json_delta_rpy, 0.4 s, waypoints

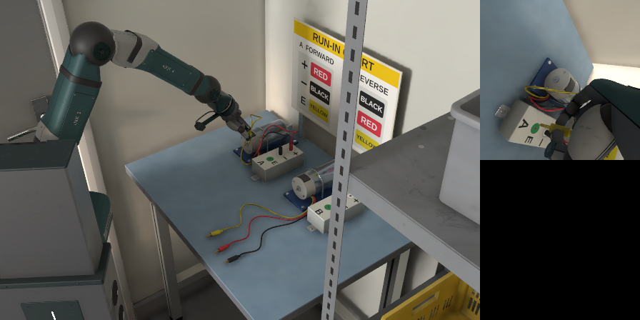R 358 -487 131, -28 -63 -73, 93 1 -36, 1, tips 18 34 106, 19 55 109, 7 45 63. Base. Camera -992 -444 1074, 80 0 -60, -3 -100 -3

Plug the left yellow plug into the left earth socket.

{"arm": {"position": {"x": 6.0, "y": -44.0, "z": -18.0}, "rotation": {"roll": -9.8, "pitch": -14.9, "yaw": -7.0}, "grip": 0.00, "thumb": {"thumb_x": 2.0, "thumb_y": 17.8, "thumb_z": -12.0}, "index": {"index_x": 4.9, "index_y": -21.1, "index_z": -17.1}, "middle": {"middle_x": 0.0, "middle_y": 0.1, "middle_z": 0.0}}}
